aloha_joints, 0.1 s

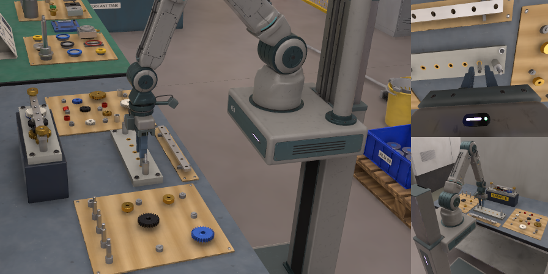R joints -7 38 -1 122 2 20 2, 479 43 63, 0 0 -100, -5 100 0, 24. Torso joints 580. Base. Camera 768 1485 870, -28 -84 -46, -96 29 5
[-0.118, 0.660, -0.017, 2.124, 0.027, 0.357, 0.032, 0.22, 0.580, 0.000, 0.000, 0.000]

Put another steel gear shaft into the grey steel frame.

[-0.167, 0.609, -0.026, 2.070, 0.031, 0.462, 0.071, 0.22, 0.580, 0.000, 0.000, 0.000]
